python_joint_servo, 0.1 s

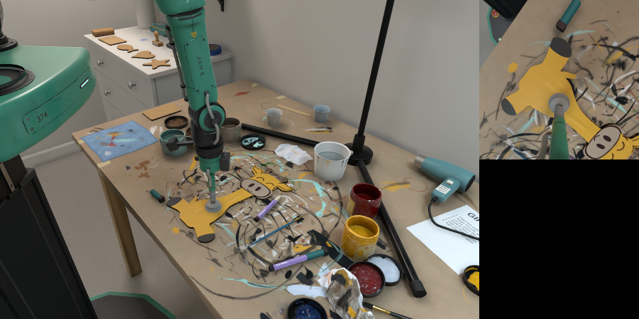R joints -34 51 38 83 1 8 33, 357 199 6, 0 0 -100, 0 100 0, 0. Torso joints 837. Camera 495 -462 620, -9 82 -57, 99 10 0
arm.servo_j([-0.586, 0.893, 0.658, 1.454, 0.014, 0.135, 0.571])
arm.gripper.move(0.000)
torso.move(0.837)

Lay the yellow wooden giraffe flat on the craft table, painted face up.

arm.servo_j([-0.585, 0.893, 0.663, 1.456, 0.036, 0.127, 0.547])
